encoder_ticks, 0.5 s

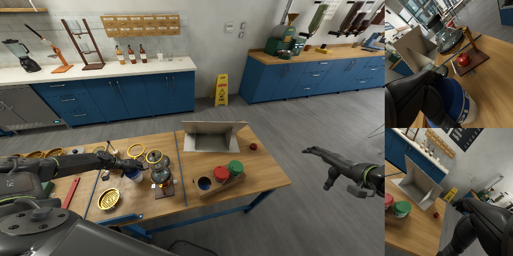R joints 104 92 -114 124 -113 35 -155, 466 -327 1173, 18 10 -98, 93 30 20, 81, tips 12 -24 96, 18 103 96, 3 103 97, -10 103 94, -24 99 77. L joints 35 74 -84 73 153 -32 -105, 379 446 888, 0 0 -100, -63 78 0, 81, tips 13 25 95, 18 -97 100, 3 -81 105, -10 -78 102, -23 -87 86. Torso joints 918. Base. Head 16 44. Camera 132 22 1592, 69 20 -69, 28 -96 0
3234,3092,748,3461,767,2447,283,81,12,-24,96,18,103,96,3,103,97,-10,103,94,-24,99,77,2444,2887,1094,2877,3785,1679,853,81,13,25,95,18,-97,100,3,-81,105,-10,-78,102,-23,-87,86,918,0,0,2048,2230,2548

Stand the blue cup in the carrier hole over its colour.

3234,3089,748,3459,767,2447,284,81,12,-24,96,18,103,95,3,103,97,-10,103,94,-24,100,76,2446,2884,1092,2873,3781,1678,857,73,13,-11,106,17,-81,107,3,-76,106,-10,-79,103,-24,-89,85,917,0,0,2048,2230,2548
